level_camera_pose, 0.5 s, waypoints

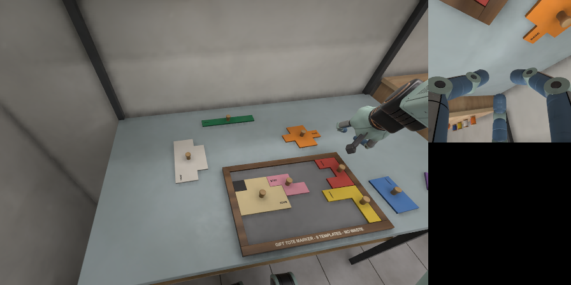R 436 420 442, 24 79 56, -32 -48 82, 32, tips 0 -24 146, 21 12 146, -21 12 146. Base. Camera 528, 0 73 68, 100 0 0
R609605360524579556468452582032t500500500i500500500m500500500 B500500500

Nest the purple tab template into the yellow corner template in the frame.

R637608345536579551469459586032m500499500
